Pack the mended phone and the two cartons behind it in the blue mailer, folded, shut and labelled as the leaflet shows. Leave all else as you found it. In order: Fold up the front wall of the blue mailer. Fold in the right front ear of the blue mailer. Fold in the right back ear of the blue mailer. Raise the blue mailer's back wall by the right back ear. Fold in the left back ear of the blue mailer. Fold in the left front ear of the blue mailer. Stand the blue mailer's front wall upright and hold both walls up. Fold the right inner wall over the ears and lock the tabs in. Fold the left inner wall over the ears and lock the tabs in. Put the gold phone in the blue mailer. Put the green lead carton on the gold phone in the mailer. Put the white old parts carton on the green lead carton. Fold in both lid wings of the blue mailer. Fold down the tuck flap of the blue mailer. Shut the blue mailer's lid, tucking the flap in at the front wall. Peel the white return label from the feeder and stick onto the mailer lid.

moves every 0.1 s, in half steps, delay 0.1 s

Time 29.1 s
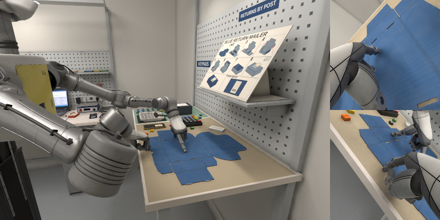C516 R470603427502600502581498559000t527586602i533611633m505544570r489540564e469546325 L519605454517598506466500594104t506532622i529359619m506456569r489459563e430557518

R505516497506502491500i497507498
R505516495509504486500i497508498
R505516495511504484500i497509497
R505518497514504479500i496510497e476536484
R504520497518504476500i496512497
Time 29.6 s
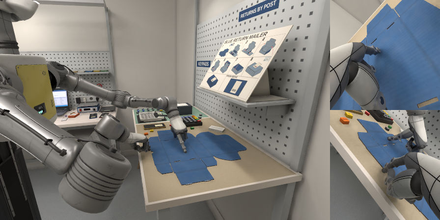C516 R470605427514599511579483558000t527586602i533610633m505544570r489540564e464554321 L519605454516598506466500594104t506532622i529359619m506456569r489459563e430557518

R504522497519504472500i495513496
R505520497519504472500i495514496
R508510498513502481500i495515495
R514496499i495516494
R525478503498504502500i495516494 L496528499
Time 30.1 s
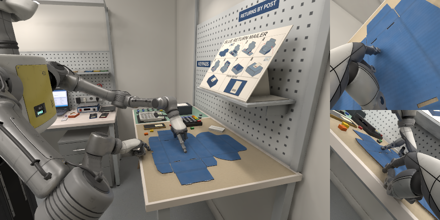C516 R470608428533591524573459555000t527585602i531611634m505544570r489540564e457563316 L519605454517598507466499594104t506532622i529359619m506456569r489459563e430557518

R539464502495504507500i495517493e530460508
R559454499491502514500i496520492e543430502
R576454491485500519500i496524491e548406495
R585458477484502522500i496528490e542396484
R589466464484504522500i496529489
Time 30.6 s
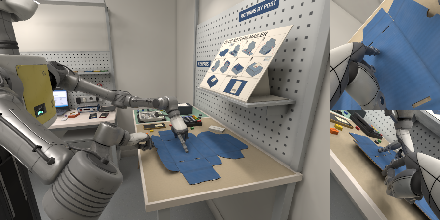C516 R480599426523596519575471560000t527585602i530605636m505544570r489540564e466545315 L520605454517598507467499594104t506531623i525359619m506456569r489459563e431557517

R584480461483506520500i495529487 L490528500
R569490466487506517500i495522487
R549496472490504512500i497515490
R538500476492504510500
R533504479493504507500i497506496
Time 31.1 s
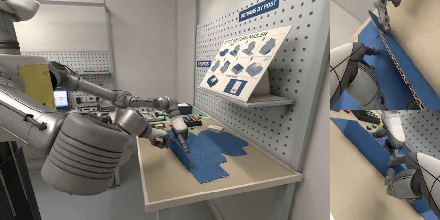C516 R496596417508599507578489562000t527585602i530636621m505544570r489540564e469530311 L520605454517598507466499594104t506531623i525359619m506456569r489459563e430557518

R525504481495504505500i497501499
R502492467495502505500i498498502
R478480449495500507500i498496503e487460464
R461478434495500507500i498495504
R455482425495500507500i499496503
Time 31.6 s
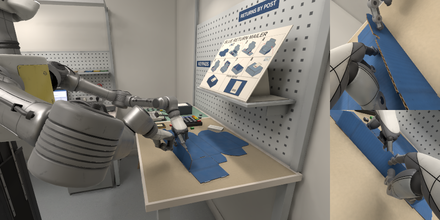C516 R495594409504600503578495562000t527585602i529633624m505544570r489540564e466522303 L520605454517598507466499594104t506531623i525359619m506456569r489459563e430557518

R457492419495500505500i500496503
R465502415495500505500i502490505
R480510418i503489505
R494512430i502492503e458478451
R502508459
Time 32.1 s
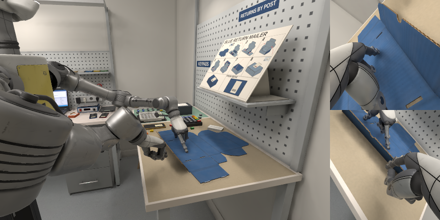C516 R487594388501600500578499562000t527585602i531621630m505544570r489540564e453517287 L520605454517598507466499594104t506531623i525359619m506456569r489459563e430557518

R501502485
R500500500
hold
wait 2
R498500502
R497500505
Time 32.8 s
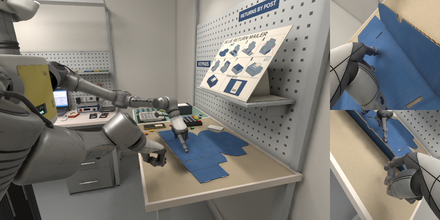C516 R487594385500600500578499562000t527585602i531619631m505544570r489540564e452516285 L520605454517598507466499594104t506531623i525359619m506456569r489459563e430557518

hold
hold
hold
R483498495 L490516500
R468498492498502502500 L492506500502502502500
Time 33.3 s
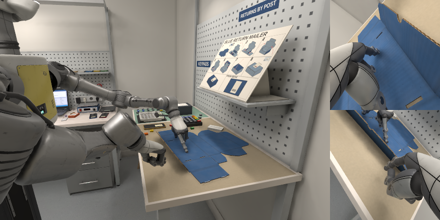C516 R487595385500600500578499562000t527585602i531619631m505544570r489540564e452516285 L520605454517598507466499594104t506531623i525359619m506456569r489459563e430557518

R472498493 L496494501500500500500
R489498498500500500500 L502486502500498500500t500502498i499494495
L516488507502490502500t500503498i494494495
R498498502 L526492509504482501500t500503498i491494495
L524500509504484501500t500502499i498496497
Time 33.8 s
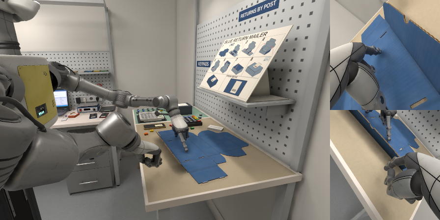C516 R483594384500600500579500562000t527585602i531619631m505544570r489540564e451516284 L522603454515599508462499592104t506531623i526360620m506456569r489459563e432556517

L513506506502490502500t500501500i502497498
L503506504502496500500i503498499
Li502502501
hold
Li501497497
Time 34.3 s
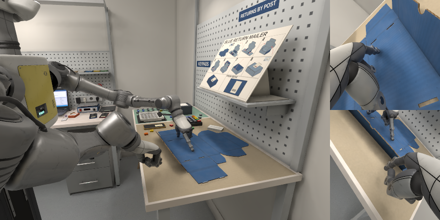C516 R483594384500600500579500562000t527585602i531619631m505544570r489540564e451516284 L525604455514598510456497590103t507528626i527361621m506456569r489459563e432556515

L498508502i501495495
R496498501 L498518502500498500500
L492520500500502500500i502495496
L481516498502506502500t500505496i502495495
R500502502 L475516495500510502500i503495495
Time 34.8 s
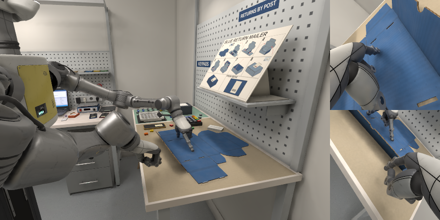C516 R482594384500600500578500562000t527585602i531619631m505544570r489540564e451516284 L525605455515598510457497590104t506529625i527356617m506456569r489459563e432556516

L471512498500512500500t500502498i505496496
L469508496500514502500t500499501
L469508496500514502500i506497497
L477512496500510502500i504498498
L485520499
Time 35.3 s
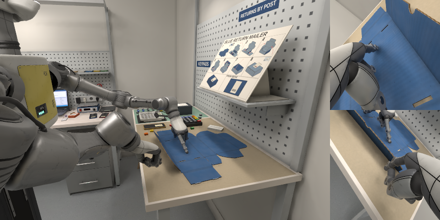C516 R483594384500600500579500562000t527585602i531619631m505544570r489540564e451516284 L519606454516598509466497594104t506534621i529350611m506456569r489459563e430557518

L492520500
Lt501494504i504500500
L492518500498500500500t501493505i505499499
Lt501492505i505499498
Lt501491506i505499498
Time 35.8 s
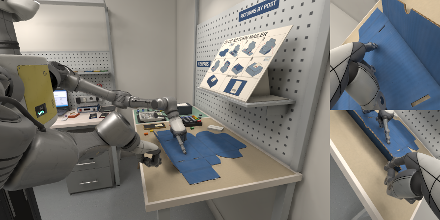C516 R483594384500600500579500562000t527585602i531619631m505544570r489540564e451516284 L518606454516598510468495595104t506535621i529347608m506456569r489459563e430557518

R514502499500496500500 L498514502492494500500t501490506i505499498
R536506497500492500500 L505510503485484499500t501490507i505498497
R550510496500490500500 L507514505489482498500t500497502i503499499
R552510496500490500500 L505522503495484497500t500496503i501498498
R556496503500492498500 L502524500498490498500t500496503
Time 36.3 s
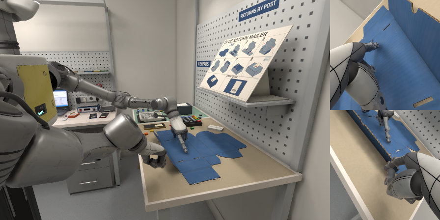C516 R490596383499600500575501566000t527585602i531619631m505544570r489540564e452515285 L520606454516598510460497592104t506534621i534348608m506456569r489459563e429558517

R553478512 Lt501494504i501499498
R533480512 Lt501493505i502499498
R511490506 L494520501491498498500t501492505i503498497
L494520501t501491506i504497496
Lt501490506
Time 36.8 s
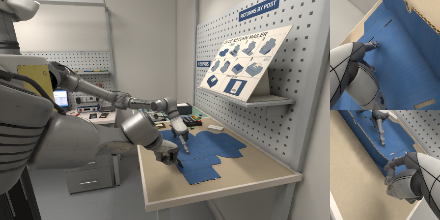C516 R499593384500600500573500568000t527585602i531618631m505544570r489540564e455512287 L520606454516598512457496590104t506534621i536346605m506456569r489459563e430558517

L498500502500500500500i503499498
Lt501489507i503499498
Ri500502499 L500500500t501490506i503499498
Lt501495503i503499498
Ri501502499 Lt500497502
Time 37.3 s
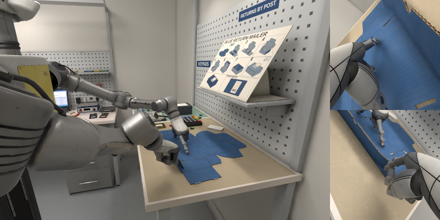C516 R499594384500600500573500568000t527585602i531618631m505544570r489540564e454512287 L521606455515598514458493590104t506530624i541343600m506456569r489459563e430558517

R501496506 L496506501t500499501
R518484527 L494516501489498498500
R534468557 L492528502483498497500
R523470577 L491530504t500498501
R500482584
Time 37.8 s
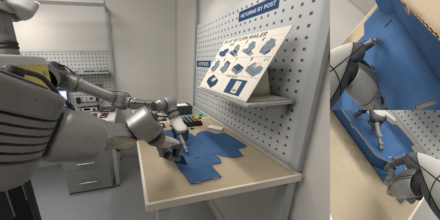C516 R503589391500600500573500568000t527585602i531618631m505544570r489540564e461511295 L521606454516598511458497591104t506533622i542342600m506456569r489459563e429559517

R470500577 L493528504487496498500t500496503
R450512565e527530542 Lt500496503i501500499
R441526544i501502500
R446528527
R475500517500498502500
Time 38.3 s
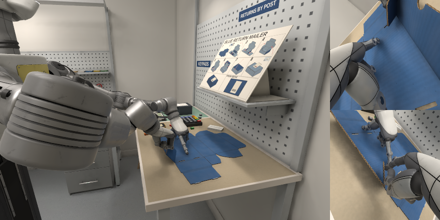C516 R494592406500600500573500568000t527585602i531621631m505544570r489540564e466519304 L521607454516598512458496590104t506535620i543345602m506456569r489459563e430558517

R511462514i501501500
R542440506500492500500 Lt501495504i502497496
R560442492498484500500i500498500 Lt501494505i503497496
R572456473498476500500i500499500 Lt501492505
R578472460500468500500i499498500 Lt501491506
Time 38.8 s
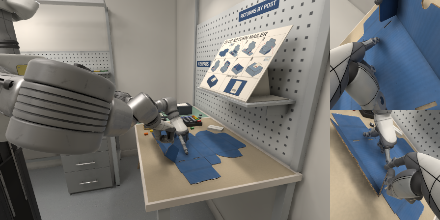C516 R501582407500600499567501574000t527585602i532620631m505544570r489540564e467507303 L521606454516598512457495590104t506534621i545343599m506456569r489459563e430558517

R577482454500466500500e491428496
R568484460500470500500e498434509 Lt501490507
R542486477500482500500e500456510 Lt501489507
R517492493500492500500 Lt501489507
Lt501491506
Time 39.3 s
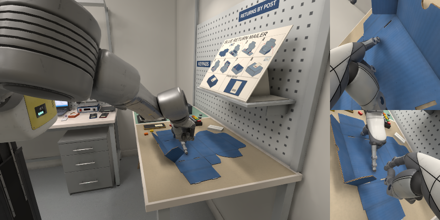C516 R516578397499600500548500587000t527585602i531619631m505544570r489540564e466494304 L520606454516598512457495590104t506533622i546343600m506456569r489459563e430559517

hold
Lt501493504
Lt501494503
R512504500500496498500 L495526503485496497500t501494504
R541510492499486496500 L497524507487490496500
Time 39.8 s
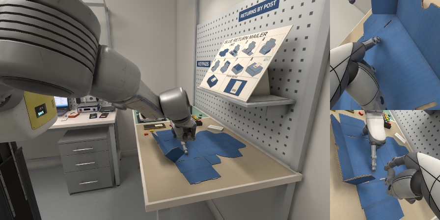C516 R517579397499600500548500588000t527585602i531619631m505544570r489540564e466494304 L521607454516598512457496590104t506536620i546343600m506456569r489459563e430559517

R572516484499478496500 L500524508485486497500t501491506
R594518479499472494500 L502524508485484497500t501490506
R600518478500468492500 L500526508489486498500t501489507
R599520476500466492500 L497526507496490499500t501488508
R597524477501468494500 L493528505498494500500t501487508
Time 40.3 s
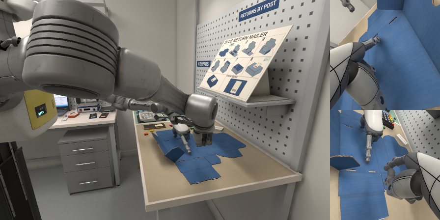C516 R538583392504600501527498596000t527585602i531619631m505544570r489540564e472503313 L522607455514598515450494586104t506535620i546343600m506456569r489459563e430559515

R594530479499470494500 L493528504500498500500t501487508i501499499
R576540483499476494500 L495528503500498500500i502500499
R546554487499484494500 Lt501489506i503501500
R522562489 Lt501492505
R509562494e508536539 L494526501t500494504
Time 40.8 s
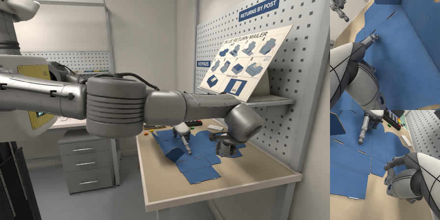C516 R556594387507600503506497600000t527585602i531619631m505544570r489540564e477522329 L522607455513597520449490585104t506532622i547339593m506456569r489459563e431559514

R502552500e504532530 Lt501494504
R498536502e505522524
R496522509e503516518
R494506522500500498500
R491504526
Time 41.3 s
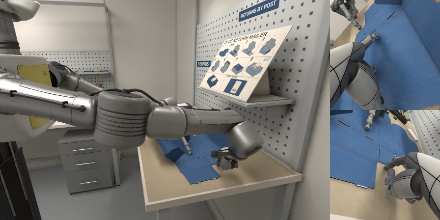C516 R557603388508600503506497600000t527585602i531619631m505544570r489540564e477526332 L522607455513597520449489585104t506532622i547339592m506456569r489459563e431559514

hold
R496508509500498500500i502502500
R497512507508498500500
R499514504514498499500i503505498
R498514502518498498500i503505498 L494524501496498499500
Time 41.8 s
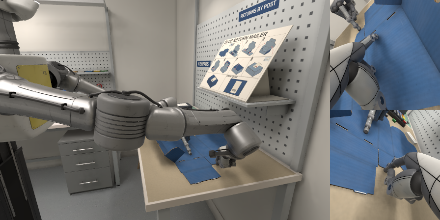C516 R556604390509599509506491599000t527585602i529613633m505544570r489540564e477529332 L522607455513597520449490585104t506533622i547339592m506456569r489459563e431559514

R498512502522498498500i503506498
R496508503524498499500i503508497
R497502505522496498500
R496490509
R493476516500498500500i503510496
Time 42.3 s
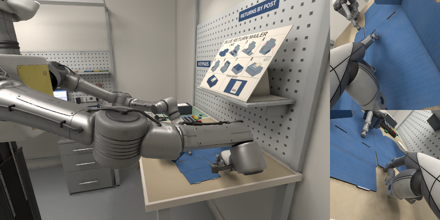C516 R557606390510596528504472596000t527585602i530614633m505544570r489540564e475535332 L522607455513597520449489585104t506533622i547339592m506456569r489459563e431559514

R491462524488500502500i504511496
R485454540480500502500e512448498
R480450563470502502500e516430511
R471456581468502502500i506518493e523428532
R468472594474500501500i507522492
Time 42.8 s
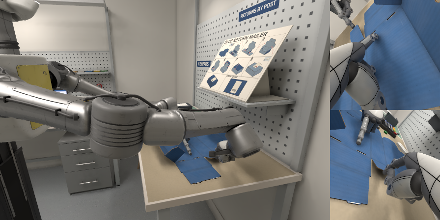C516 R555595396509599513506487599000t527585602i527603635m505544570r489540564e478521330 L522608455513597519448490585104t506535621i547338592m506456569r489459563e430559515

R464498597482498502500i509530490
R466532594i510534489
R467562582i510536487
R486556552i508512492e508526549
R492526522i505504497
